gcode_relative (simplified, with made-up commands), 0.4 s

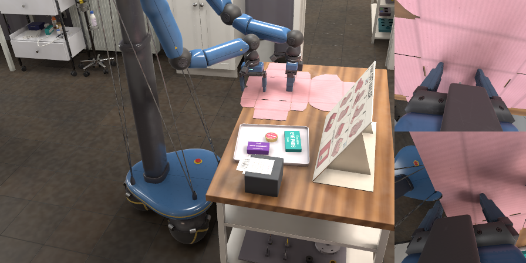R 438 -2 13, 5 0 -100, 100 -3 5, 90. L 600 53 15, -4 0 -100, 0 -100 0, 78. Base. Camera 738 -1763 990, -26 79 -56, 96 27 -8

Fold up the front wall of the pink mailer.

T1 G91 G1 X3.4 Y-2.5 Z2.6 A17.8 B-0.3 C0.7 S90.0
T2 G91 G1 X-0.7 Y-0.7 Z-0.3
